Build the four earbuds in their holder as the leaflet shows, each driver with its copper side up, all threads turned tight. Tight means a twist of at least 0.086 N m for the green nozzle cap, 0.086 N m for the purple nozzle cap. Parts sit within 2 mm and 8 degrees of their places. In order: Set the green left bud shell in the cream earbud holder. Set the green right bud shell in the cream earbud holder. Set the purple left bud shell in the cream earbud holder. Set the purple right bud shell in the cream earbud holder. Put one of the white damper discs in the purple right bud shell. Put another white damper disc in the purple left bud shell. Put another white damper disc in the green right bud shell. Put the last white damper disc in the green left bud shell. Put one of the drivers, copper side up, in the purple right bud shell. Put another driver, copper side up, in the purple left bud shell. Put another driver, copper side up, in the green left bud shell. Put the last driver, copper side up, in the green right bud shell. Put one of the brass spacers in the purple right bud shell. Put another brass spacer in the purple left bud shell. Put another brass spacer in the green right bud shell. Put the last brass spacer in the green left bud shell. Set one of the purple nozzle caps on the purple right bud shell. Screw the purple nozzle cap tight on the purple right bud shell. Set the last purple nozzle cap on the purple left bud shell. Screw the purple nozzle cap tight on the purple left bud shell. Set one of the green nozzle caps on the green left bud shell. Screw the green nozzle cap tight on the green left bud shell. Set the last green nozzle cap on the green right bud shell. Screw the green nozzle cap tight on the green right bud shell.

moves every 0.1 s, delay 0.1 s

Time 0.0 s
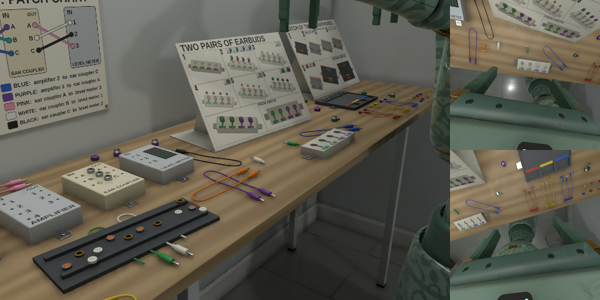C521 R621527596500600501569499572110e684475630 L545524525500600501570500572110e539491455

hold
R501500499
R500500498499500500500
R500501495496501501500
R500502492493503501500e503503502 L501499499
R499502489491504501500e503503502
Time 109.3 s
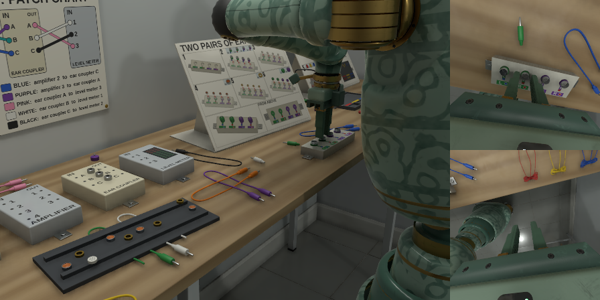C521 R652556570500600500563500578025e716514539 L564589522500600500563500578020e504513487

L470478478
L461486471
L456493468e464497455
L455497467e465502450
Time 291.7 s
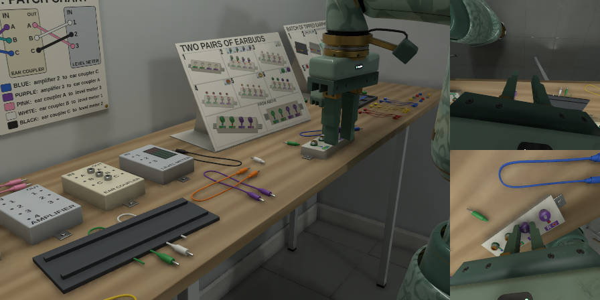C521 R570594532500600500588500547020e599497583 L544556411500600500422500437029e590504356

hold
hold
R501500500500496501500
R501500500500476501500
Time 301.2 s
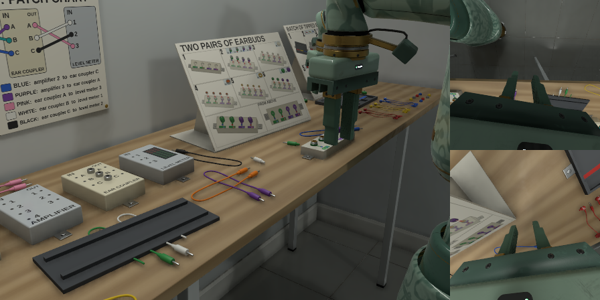C521 R575580595495599510590500544032e641498615 L544556411500600500422500437029e590504355

R500500552503498501500
R498500552503498501500
R497500552503498502500
R496501552503498502500
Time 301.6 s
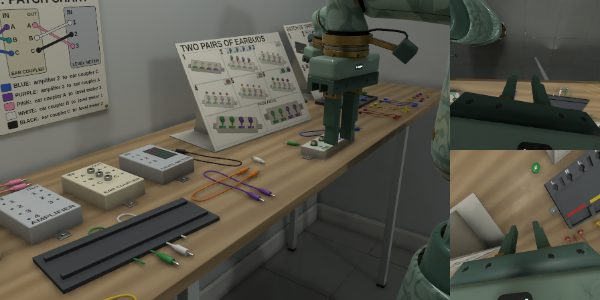C521 R576580621493599513588500548032e649502617 L544556411500600500422500437029e590504355

R494505552503498502500
R494512548503498502500
R495520536503499502500
R496526523502499502500
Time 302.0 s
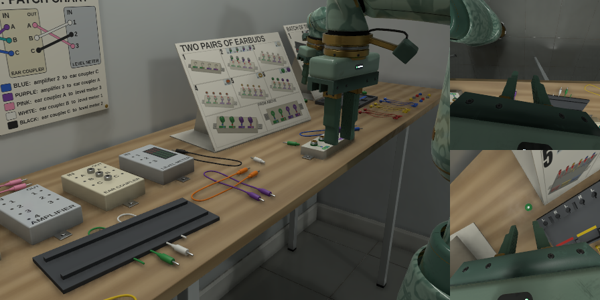C521 R575582641491598516586500550032e647506617 L544556411500600500422500437029e590504356

R497525511e489511498
R498522503e491508498
R498513500501500501500
hold
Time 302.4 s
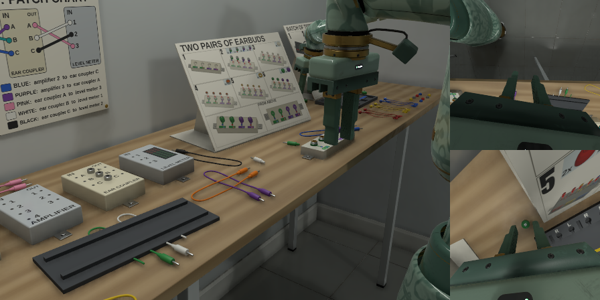C521 R574594647490598517586500551032e643511616 L544556411500600500422500437029e590504356

hold
R500499499
hold
hold
hold
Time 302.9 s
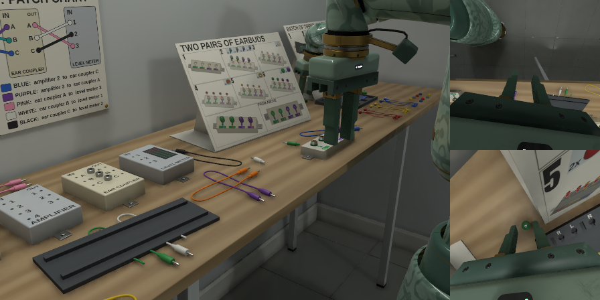C521 R574594647489598518586500551032e643511616 L544556411500600500422500437029e590504356

R501501498
R502502497500500500496
R502502498
hold
hold
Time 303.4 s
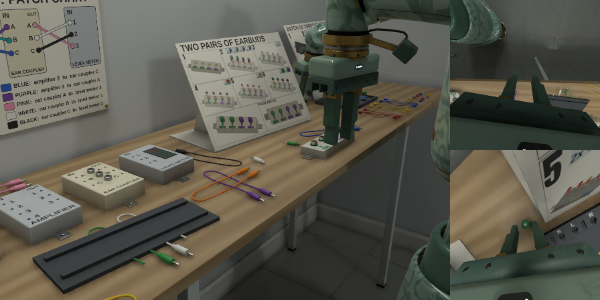C521 R574595646489598518586500551028e643511616 L544556411500600500422500437029e590504356

R501501500
R501508500
R500514500
R499511500
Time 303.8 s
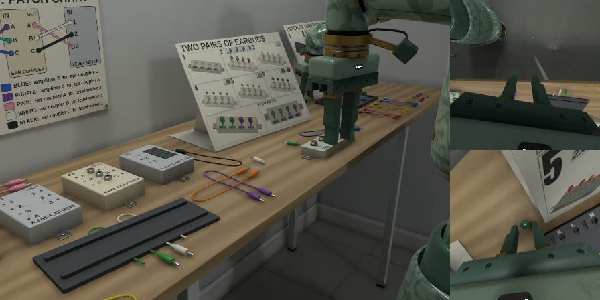C521 R574597646489598518586500551028e643512616 L544556411500600500422500437029e590504356

hold
hold
R501499499500500500495
hold
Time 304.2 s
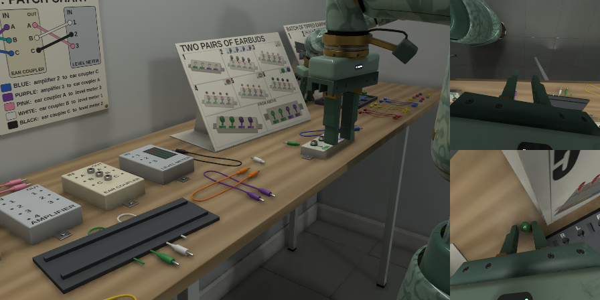C521 R574600646489598518586500552028e642514616 L544556411500600500422500437029e590504356

hold
hold
R501499500500500500487
hold
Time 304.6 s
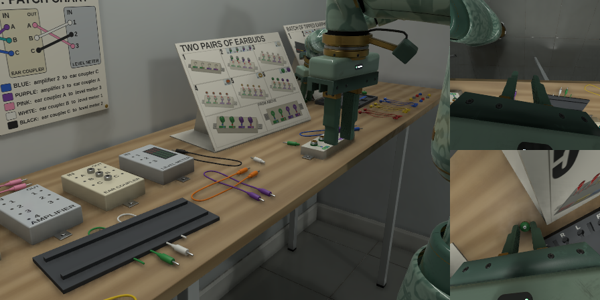C521 R574600646489598518586500552023e642514616 L544556411500600500422500437029e590504356

hold
R500500500
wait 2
R500487500500493500500
R500474499501485500500
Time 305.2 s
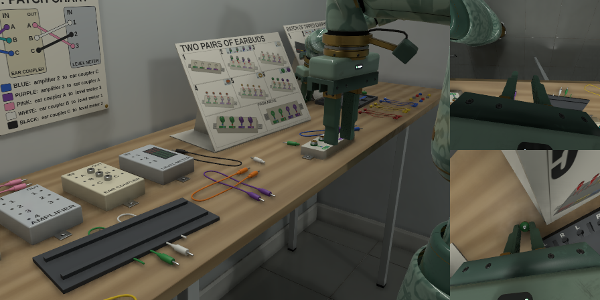C521 R574599646489598517585500553019e642514616 L544556411500600500422500437029e590504356

R501467497501476501500
R501466493500467501500
R502472483500463500500
R502478473500463500500e517491502
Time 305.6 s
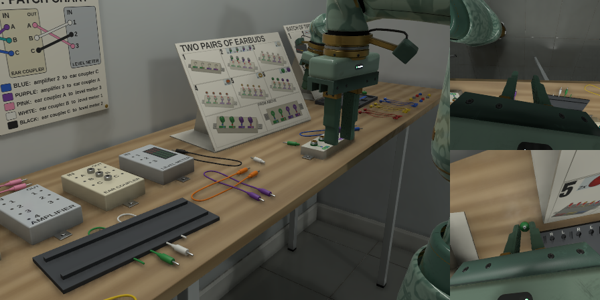C521 R574585644482598512557500582019e649510618 L544556411500600500422500437029e590504356

R503485467500464500500
R503491465500463500500
R503496464500463500500
R503498463500463500500
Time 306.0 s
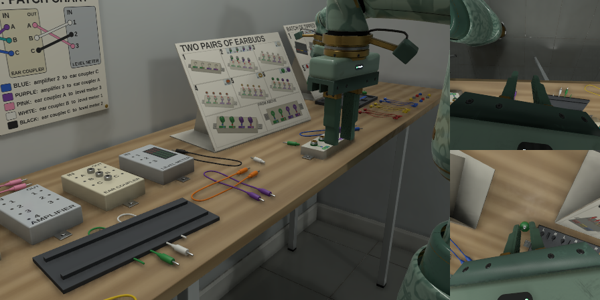C521 R575580630479598501504500600019e656508618 L544556411500600500422500437029e590504355

R502499463500463500500
R502500463500463500500
R501500463500463500500e495499500
R500499463500463501500e490499499
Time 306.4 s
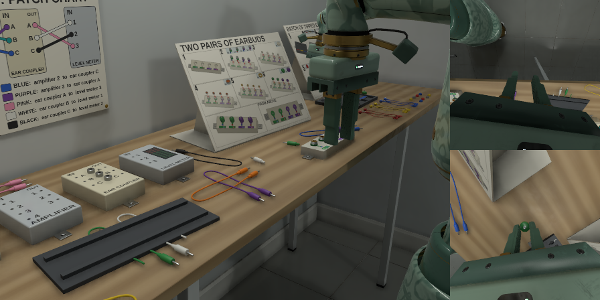C521 R576580613482598490450500586019e657509618 L544556411500600500422500437029e590504355

R500499464500464500500e487501498
R499500464500464500500e485501498
R498501463500463500500e481502497
R496499464500463500500e479502496
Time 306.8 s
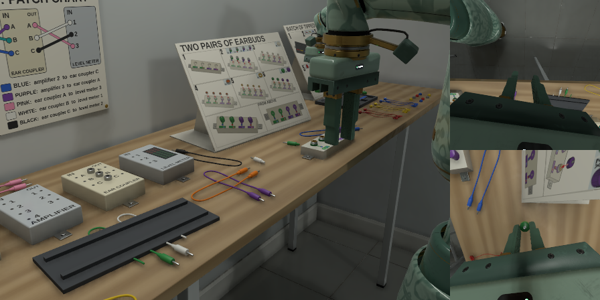C521 R575580597490598482411500546019e651509618 L544556411500600500422500437029e590504356

R496499464500464500500e475501494
R496500464500464500500e474502493
R495499463500463501500e472502491
R495500464499463501500e471503489
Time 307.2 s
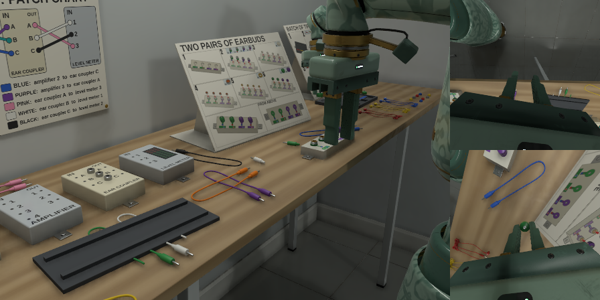C521 R573579582502598480400500492019e641510615 L544556411500600500422500437029e590504356

R494500464500464500500
R493500465500464501500
R493500464500464501500
R493499465500464500500
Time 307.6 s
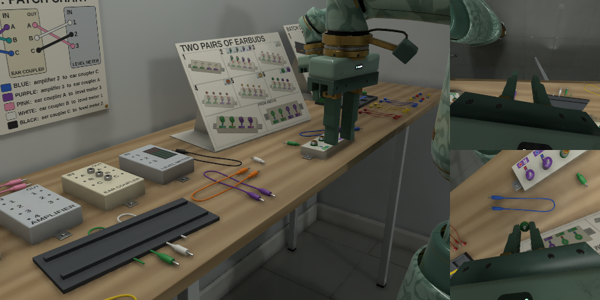C521 R570580566512598483420500439019e627511610 L544556411500600500422500437029e590504356

R492499465500464501500
R492500465500463501500
R492500465500463501500
R492499465500464501500
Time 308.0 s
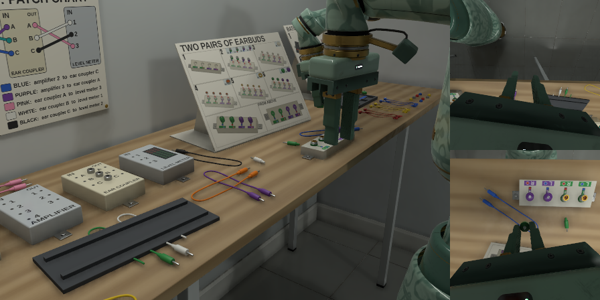C521 R566580550519598493466500406019e613513600 L544556411500600500422500437029e590504356

R492500465500464501500
R491500465500464501500
R491500465500464501500
R492501465500463501500e479504467
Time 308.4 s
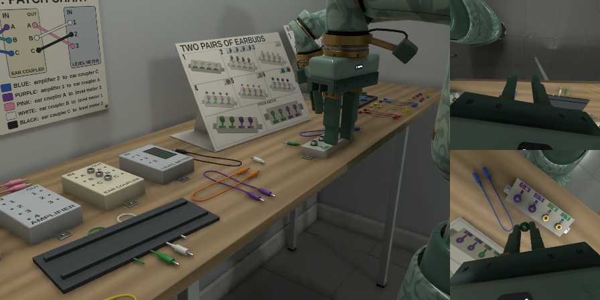C521 R561580533520598506527500404019e598517583 L544556411500600500422500437029e590504356

R492504465500463501500
R492507466500464501500
R493512469499465501500
R494518475499467501500
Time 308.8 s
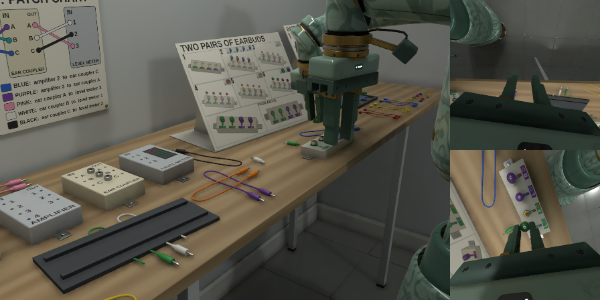C521 R557582519515598515570500428019e592519572 L544556411500600500422500437029e590504356

R496521485500477501500
R498521494500489501500
R500513499
hold
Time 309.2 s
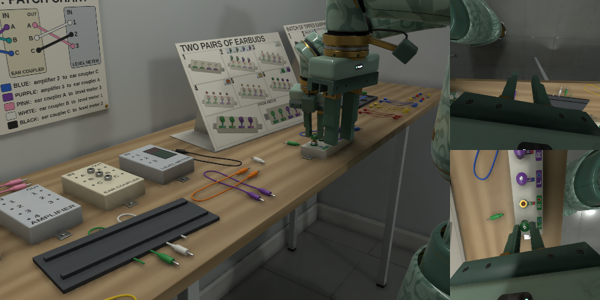C521 R556591514510598518587500451019e591528563 L544556411500600500422500437029e590504356

R501500500500500500500
hold
hold
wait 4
R499500499509499497500
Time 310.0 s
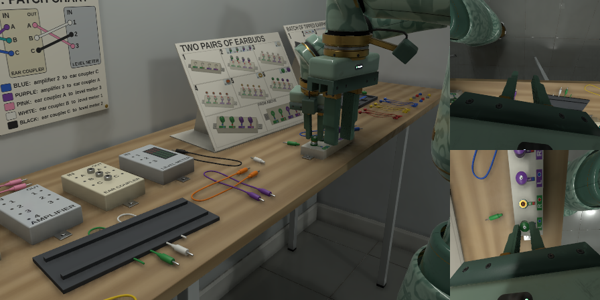C521 R556591514510598518587500451019e591529563 L544556411500600500422500437029e590504355

R499501498518499495500
R499500498514499497500
R500500499
R501501502
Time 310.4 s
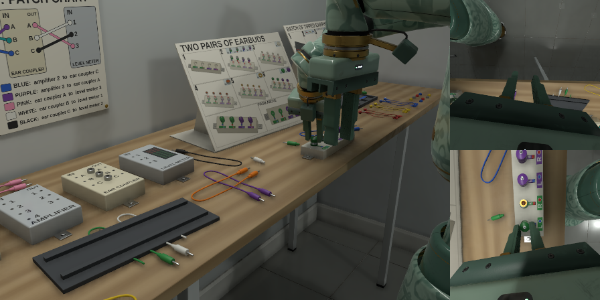C521 R555591513514593535588504453019e588526553 L544556411500600500422500437029e590504356

R501501502499500501500
R501500501495501503500
R501500501491501505500
R500500501490500505500
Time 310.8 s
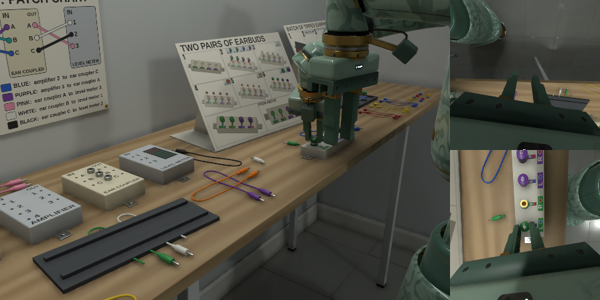C521 R555592514512594532588505452019e588526556 L544556411500600500422500437029e590504356

R500501500491500505500
R500501500495500503500
hold
hold
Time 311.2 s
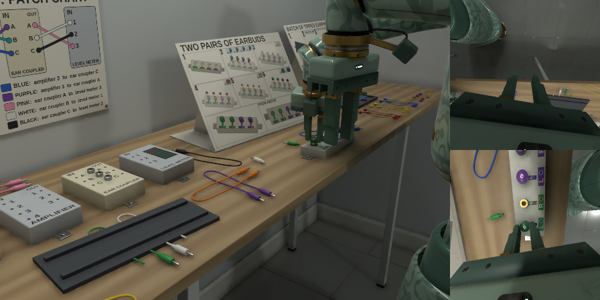C521 R555592514506598521587505452019e591530563 L544556411500600500422500437029e590504356

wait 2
R501500500
R501501500
R500502500
R500501500500500500510
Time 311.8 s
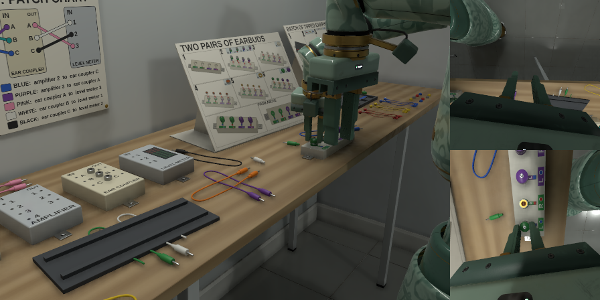C521 R556593514506598521587505452019e591530563 L544556411500600500422500437029e590504356

R500500500500500500507
hold
hold
R501499500499500501500
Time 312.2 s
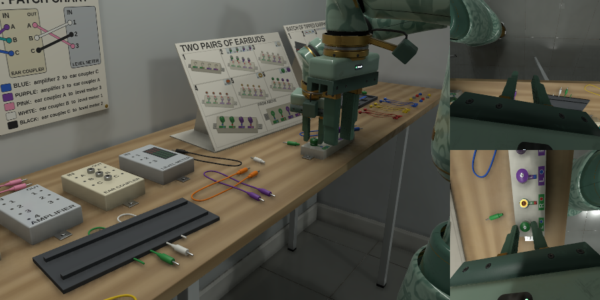C521 R555593514506598521587505452026e591530563 L544556411500600500422500437029e590504356

R501500500494500502500
R500500501489500503500
R500500502487501504500
R501501502487501504500
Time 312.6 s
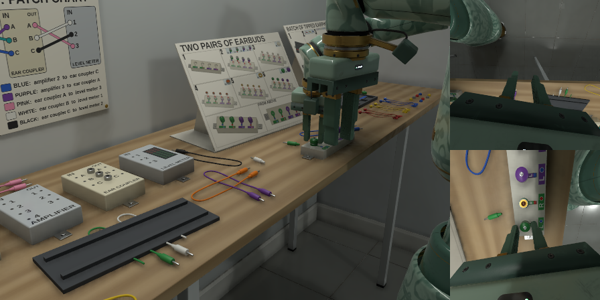C521 R555593514503599510587502451026e594533568 L544556411500600500422500437029e590504356

R501501501492500503500
R500500500
hold
hold
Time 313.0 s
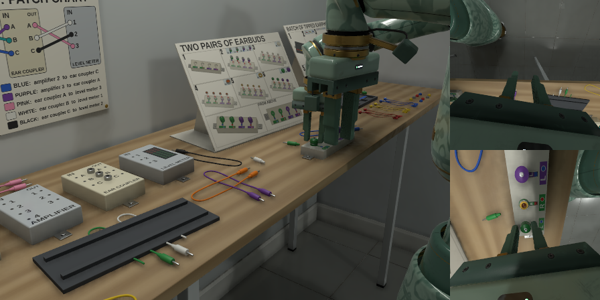C521 R556593514499600500587500451026e598537574 L544556411500600500422500437029e590504356

R500499500500500500484
hold
hold
R500500501
R500500501500504500500
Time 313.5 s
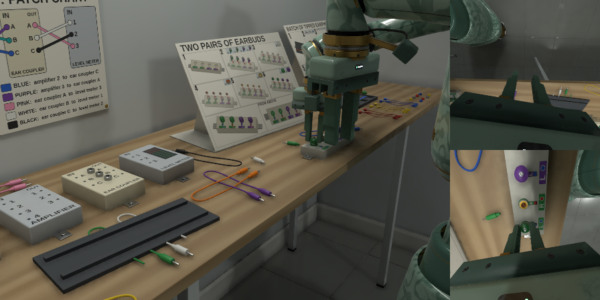C521 R556593514500600500587500451019e598537573 L544556411500600500422500437029e590504356

R500500500500523499500
R500500500500544499500
R500500500501553499500
R500500500501554499500
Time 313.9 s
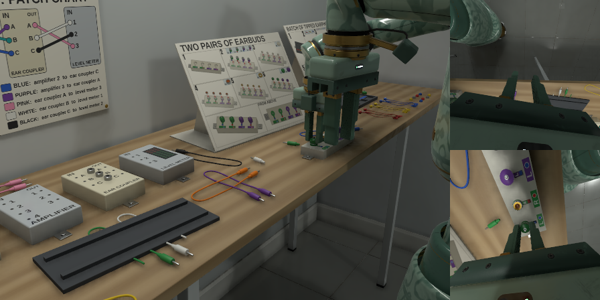C521 R556593514500600500565500424019e597535574 L544556411500600500422500437029e590504356

R500500500500555499500
R500500500500555500500
R501500500501555500500
R500500500501554499500
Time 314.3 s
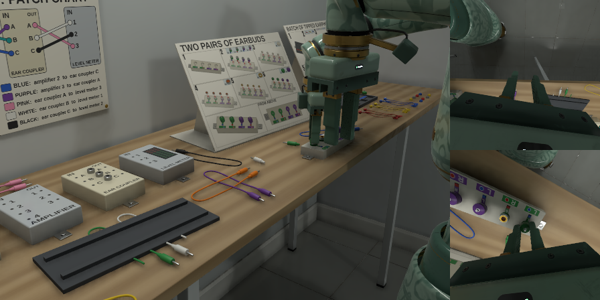C521 R556593514500600500488500401019e596530574 L544556411500600500422500437029e590504356

R500500500500554499500
R500500500500555499500
R500500500500555499500
R500500500500555499500
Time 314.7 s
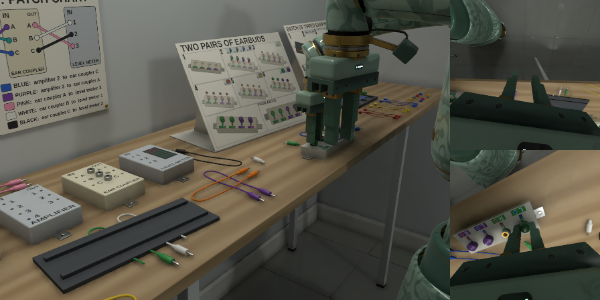C521 R556593514500600500418500442019e595525574 L544556411500600500422500437029e590504356

R501500500500555499500
R501500500500555499500
R500500500500554499500
R500500500500554499500
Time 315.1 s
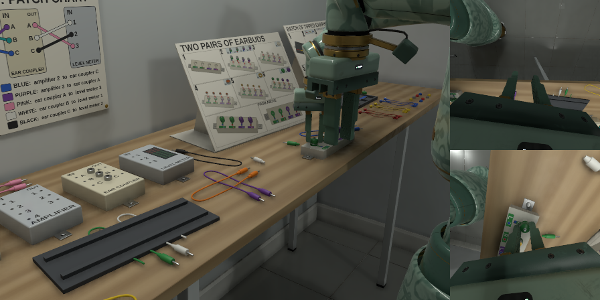C521 R556593514500600500405500532019e593519574 L544556411500600500422500437029e590504356

R500500500500555499500
R500500500501555499500e498492497
R501500500501555499500
R501500500500555499500
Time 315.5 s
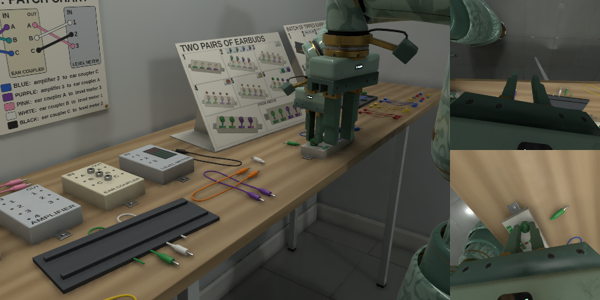C521 R556593514500600500450500587019e592516573 L544556411500600500422500437029e590504356

R501500500500554499500
R501500500500554499500
R501500500500555499500
R501500500500555499500
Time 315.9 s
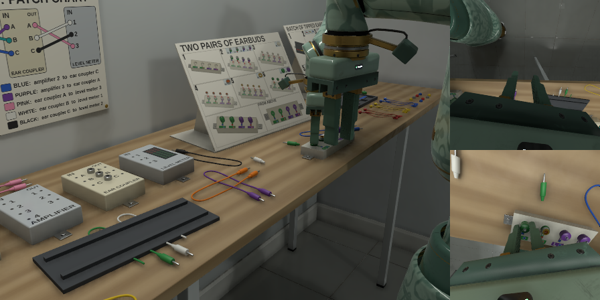C521 R556593514500600500531500595019e591510571 L544556411500600500422500437029e590504356

R501500500500555499500
R501501500500551499500
R501500500500531499500
R501500501500511499500
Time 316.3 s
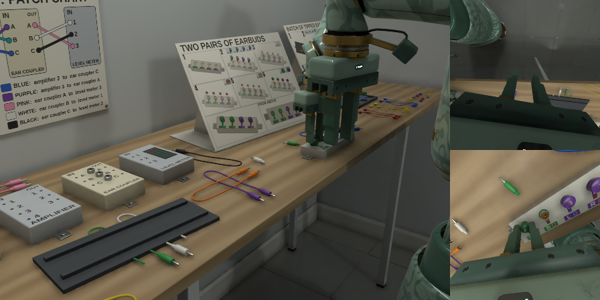C521 R556593514499600500590501543019e590504569 L544556411500600500422500437029e590504356

hold
hold
R501501500501499500510
R501501500501499500507
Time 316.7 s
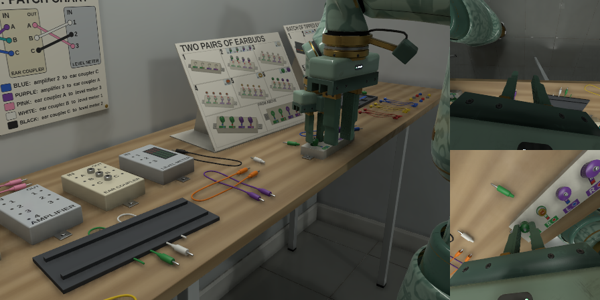C521 R556593514500600499594500534019e590504569 L544556411500600500422500437029e590504356

hold
R500499501500500500500
R500499500500496500500
R500499500500476500500
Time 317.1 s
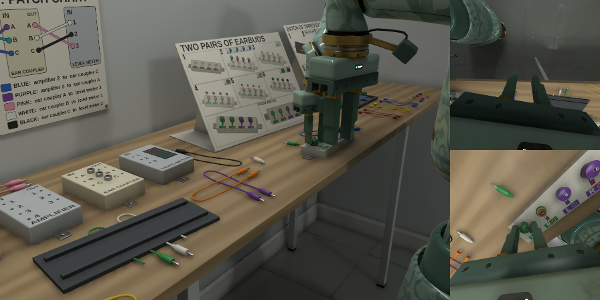C521 R556594515500600500594500534026e590504568 L544556411500600500422500437029e590504356

R500499500500455501500
R500499500499446501500
R500500500499444501500
R500500500500444501500
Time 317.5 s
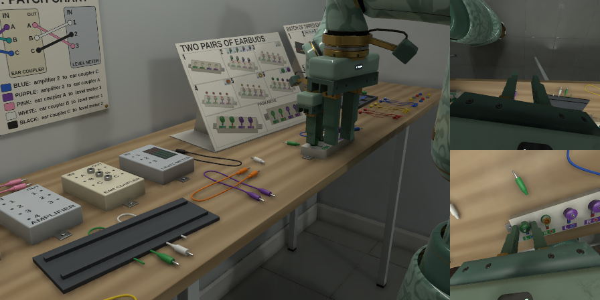C521 R556593514500600500561500579026e591508570 L544556411500600500422500437029e590504355

R500500500500444501500
R500500500499444501500
R500500500499444501500
R501499500500444501500
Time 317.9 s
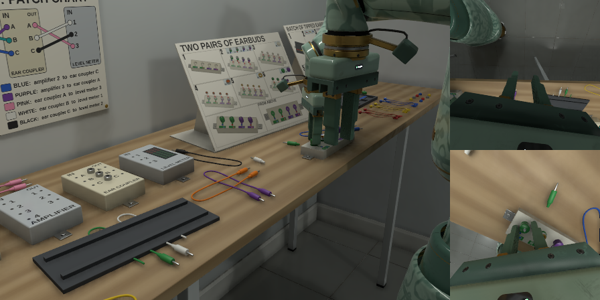C521 R556594514500600500480500598026e592515573 L544556411500600500422500437029e590504355

R501499500500444502500
R500500500500444502500
R500500500500444501500
R500500500500444501500
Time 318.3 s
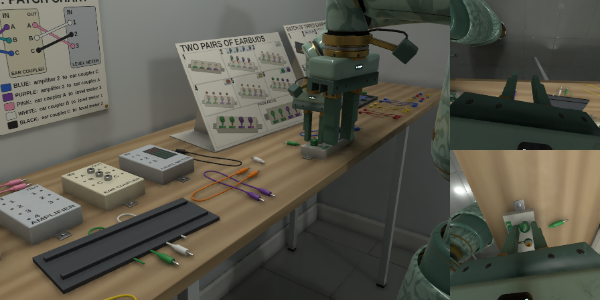C521 R556594514500600500413500550026e593520574 L544556411500600500422500437029e590504355

R500500500500445501500
R501499500500444501500
R500499500500444501500
R500500500499444501500
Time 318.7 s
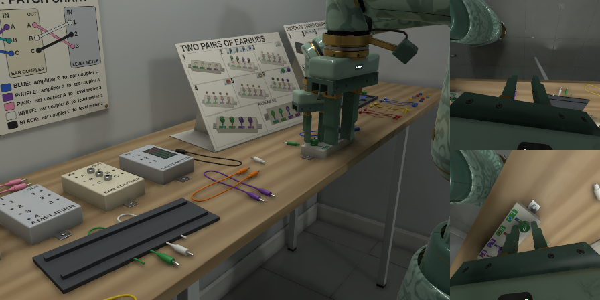C521 R556593514500600500406500467026e594525574 L544556411500600500422500437029e590504355

R500500500499444501500
R501500500500444502500
R501500500500444502500
R500500500500444501500
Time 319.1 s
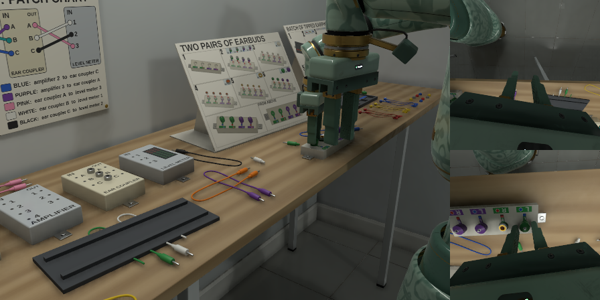C521 R556594514500600500463500407026e596530574 L544556411500600500422500437029e590504355

R500500500500444501500
R500499500499444501500
R501499501499444501500
R500500501500445501500
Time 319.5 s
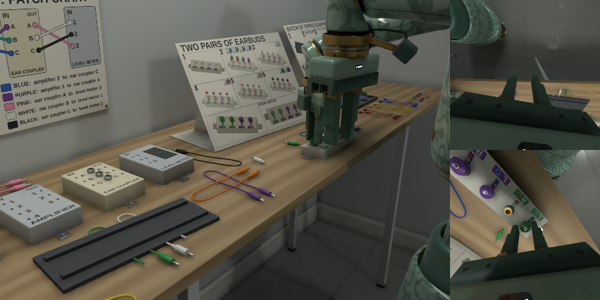C521 R556594514500600500546500411026e597534574 L544556411500600500422500437029e590504356

R500500500500448501500
R500500499500467501500
hold
hold
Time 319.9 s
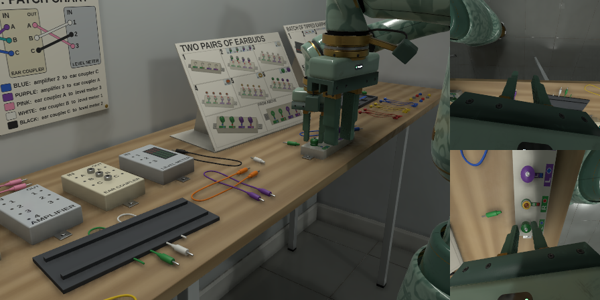C521 R556594514500600500592500462026e598538573 L544556411500600500422500437029e590504356

hold
R501500500
R502500499500500500484
hold
